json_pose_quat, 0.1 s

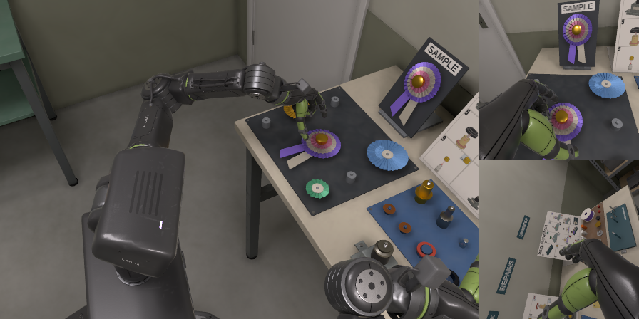R 510 -244 421, 95 31 -5, 28 -91 -31, 96, tips 15 -12 123, 21 106 124, 4 106 125, -13 107 122, -28 104 102. L 498 347 126, 30 -35 -89, -78 -63 -2, 55, tips 15 1 124, 15 -94 125, 6 -43 74, -9 -40 66, -21 -39 60. Base. Camera 100 -394 965, 17 62 -77, 96 -27 -1
{"right": {"position": [0.510, -0.244, 0.421], "rotation": [0.214, -0.726, -0.001, -0.653], "gripper": 0.096, "thumb": [0.015, -0.012, 0.123], "index": [0.021, 0.106, 0.124], "middle": [0.004, 0.106, 0.125], "ring": [-0.013, 0.107, 0.122], "little": [-0.028, 0.104, 0.102]}, "left": {"position": [0.498, 0.347, 0.126], "rotation": [0.097, 0.875, -0.421, 0.219], "gripper": 0.055, "thumb": [0.015, 0.001, 0.124], "index": [0.015, -0.094, 0.125], "middle": [0.006, -0.043, 0.074], "ring": [-0.009, -0.040, 0.066], "little": [-0.021, -0.039, 0.060]}, "base": [0.000, 0.000, 0.000]}

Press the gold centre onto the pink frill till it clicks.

{"left": {"position": [0.483, 0.337, 0.145], "rotation": [0.104, 0.869, -0.424, 0.233], "gripper": 0.054, "little": [-0.021, -0.039, 0.059]}}
